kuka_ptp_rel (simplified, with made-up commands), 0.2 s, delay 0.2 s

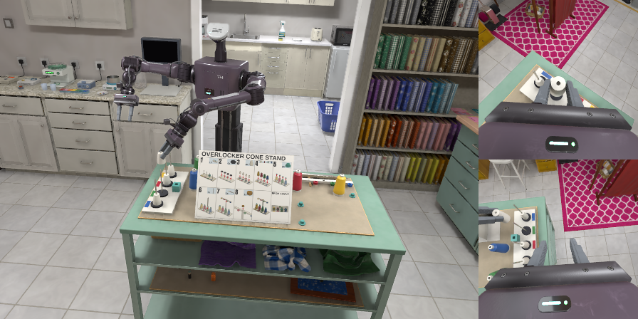R joints 109 64 -92 100 -70 -3 -68, 606 -293 1159, 55 15 -82, 26 -97 0, 46. L joints 95 19 -101 73 -41 -2 -77, 687 -40 1048, 48 -45 -75, -68 -73 1, 31. Torso joints 780. Base. Camera 1969 773 1808, -84 -28 -46, -33 94 4

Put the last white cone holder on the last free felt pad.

R: PTP_REL {A1 -0.03, A2 0.07, A3 -0.01, A4 -0.07, A5 0.05, A6 0.05, A7 -0.11}
L: PTP_REL {A1 -0.54, A2 -0.50, A3 -0.21, A4 -0.67, A5 0.46, A6 -0.11, A7 -0.25}
L: GRIP(26.8)
